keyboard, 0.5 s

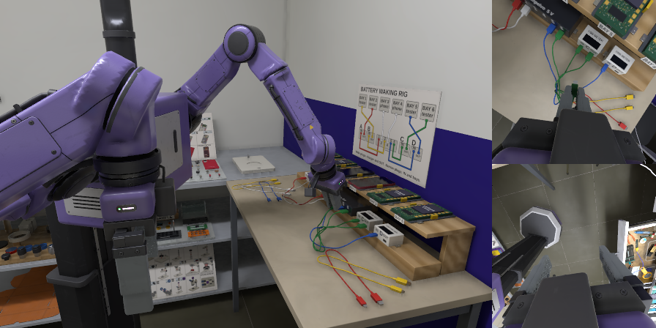R -129 241 332, 0 100 0, 21 0 -98, 94. L 260 402 874, 35 89 29, 63 1 -78, 12. Base. Camera 556, 0 30 95, 100 1 0

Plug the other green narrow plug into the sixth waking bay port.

L> d88 r14 s54 e19 x12
